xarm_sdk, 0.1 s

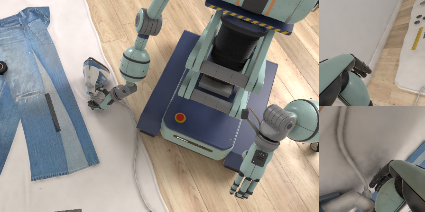R 244 -517 54, -23 -92 -32, 73 5 -68, 54, tips 15 12 125, 21 81 126, 4 80 126, -12 80 122. L 510 152 474, 0 0 -100, -100 0 0, 96, tips 15 12 123, 21 -106 124, 4 -106 125, -13 -107 122. Camera 886 -38 1347, -49 -12 -87, -38 92 9
right.set_servo_cartesian([243.9, -517.3, 54.1, -115.4, 41.4, 148.4])
right.set_gripper_position(474)
right.move_thumb(15.1, 11.8, 124.8)
right.move_index(20.5, 80.8, 125.7)
right.move_middle(3.9, 79.9, 125.6)
right.move_ring(-12.5, 80.5, 121.6)
left.set_servo_cartesian([510.4, 151.6, 474.3, 179.9, -0.1, -89.9])
left.set_gripper_position(850)
left.move_thumb(15.0, 12.0, 123.1)
left.move_index(21.1, -105.6, 124.2)
left.move_middle(4.0, -106.2, 125.3)
left.move_ring(-12.6, -106.9, 121.5)

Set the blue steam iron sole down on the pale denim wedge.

right.set_servo_cartesian([238.6, -536.3, 46.3, -116.2, 41.5, 148.2])
right.set_gripper_position(459)
right.move_thumb(15.1, 11.8, 123.8)
right.move_index(20.5, 80.3, 125.9)
right.move_middle(3.9, 79.2, 125.6)
right.move_ring(-12.5, 79.8, 121.6)
